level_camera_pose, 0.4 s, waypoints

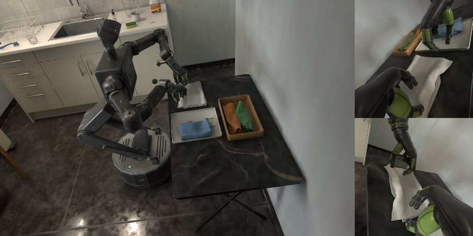R -126 946 1245, 1 99 11, 63 -9 77, 29, tips 15 25 124, 24 68 125, 6 69 125, -10 40 66, -21 39 59. L -117 962 1424, 1 99 -15, -80 10 59, 44, tips 15 -17 125, 24 -76 125, 6 -76 125, -10 -40 66, -21 -39 60. Base. Camera 1029, -10 66 74, 99 15 0
R468736561501599511563491577029t500500500i500500500m500500500r500500500l500500500 L471740606501599485420510559044t500500500i500500500m500500500r500500500l500500500 B500500500

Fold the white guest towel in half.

R469736560501600501570499571029r500499500l500500499 L472742601500600499407501538044t500501500i500501500r500500499
